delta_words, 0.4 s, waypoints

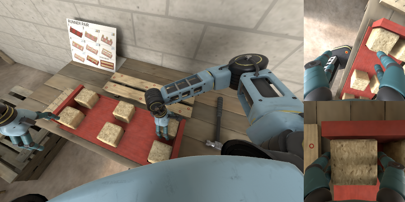R 80 545 194, 32 94 -12, -36 0 -93, 103, tips 19 -60 131, 19 59 131, -19 59 131, -19 -60 131. L -420 427 130, 0 100 0, 4 0 100, 103, tips 19 59 131, 19 -59 131, -19 -59 131, -19 59 131. Base. Head -13 57. Camera 584, 0 84 54, 100 0 0

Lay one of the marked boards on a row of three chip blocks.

R up 84 away 1 tipaway 0 close 1t500501500m500500500r500499500 L right 0 close 1t500501500i500500500m500499500r500500500 B500500500
